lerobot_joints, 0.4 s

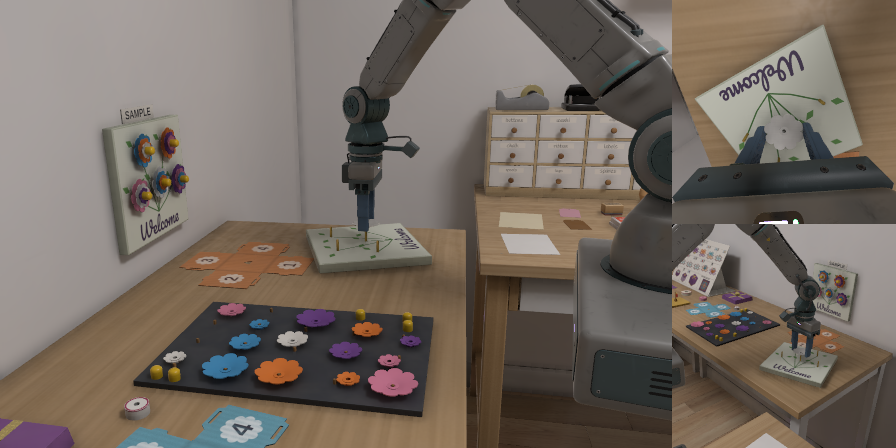R joints 18 39 -6 99 6 42 -36, 554 -201 863, 1 0 -100, -16 99 0, 52. Torso joints 501. Base. Camera 199 814 1175, 37 -89 -28, -93 -38 -2
{"j1.pos": 17.6, "j2.pos": 39.4, "j3.pos": -6.2, "j4.pos": 98.9, "j5.pos": 6.0, "j6.pos": 41.6, "j7.pos": -36.0, "grip.pos": 47, "t1.pos": 501.4, "forward.pos": 0.0, "left.pos": 0.0, "turn_left.pos": 0.0}

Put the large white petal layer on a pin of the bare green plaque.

{"j1.pos": 17.8, "j2.pos": 39.7, "j3.pos": -6.2, "j4.pos": 98.8, "j5.pos": 6.0, "j6.pos": 41.4, "j7.pos": -36.1, "grip.pos": 47, "t1.pos": 501.4, "forward.pos": 0.0, "left.pos": 0.0, "turn_left.pos": 0.0}
